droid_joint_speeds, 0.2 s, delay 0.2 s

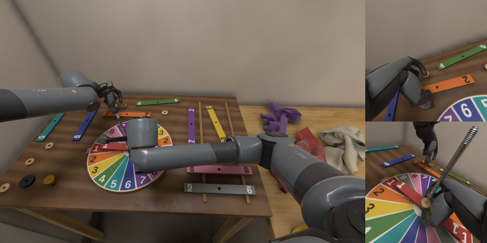R joints 49 30 -68 116 22 -83 97, 497 90 35, -3 30 -95, 100 -4 -5, 15, tips 18 25 108, 26 69 109, 6 45 64, -14 43 57. L joints 92 56 -109 88 77 -27 67, 713 136 57, -5 -26 -96, -100 5 4, 24, tips 17 -18 108, 26 -74 109, 6 -43 75, -13 -41 67. Torso joints 630. Base. Camera 128 -18 525, 67 -15 -72, -22 -98 0

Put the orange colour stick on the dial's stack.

[-0.13, 0.56, 0.38, 0.42, 0.36, 0.13, -0.40, 0.75, 0.000, 0.000, 0.000, 0.000, 0.000, 0.000, 0.000, 0.000, 0.015, 0.001, 0.000, 0.016, -0.09, -0.06, 0.01, -0.04, -0.16, 0.02, 0.12, 0.75, 0.000, 0.000, 0.000, 0.000, 0.000, 0.000, 0.000, 0.000, 0.000, 0.000, 0.000, 0.000, 0.000, 0.000, 0.000, 0.00]
